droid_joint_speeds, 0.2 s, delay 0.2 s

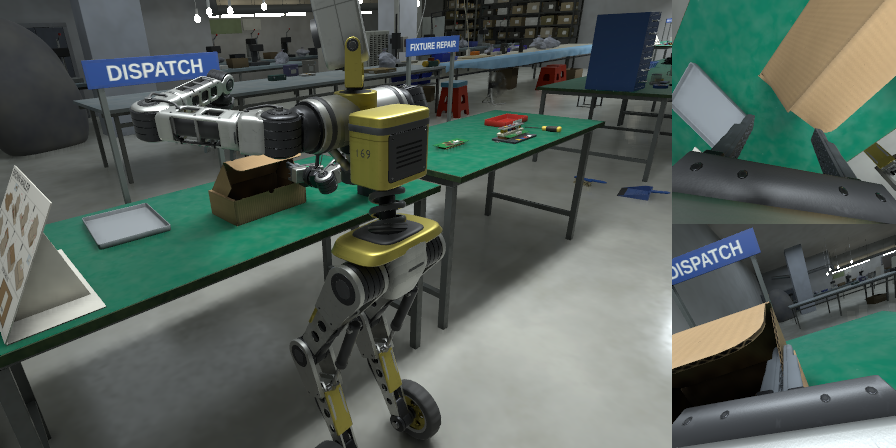R joints 67 31 -117 114 -36 -102 118, 484 -118 130, 99 -9 7, -8 -99 -9, 2. L joints 96 39 -83 104 85 -96 0, 470 149 234, 22 3 -98, -88 -43 -21, 79. Torso joints 382. Base. Camera -732 777 552, 68 -61 -40, -68 -73 -4

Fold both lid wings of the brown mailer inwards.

[-0.01, 0.00, -0.01, -0.02, -0.01, 0.00, 0.01, 1.00, 0.22, -0.76, -0.44, -1.30, 0.87, -0.27, -1.29, 0.28, 0.006, 0.000, 0.000, 0.00]
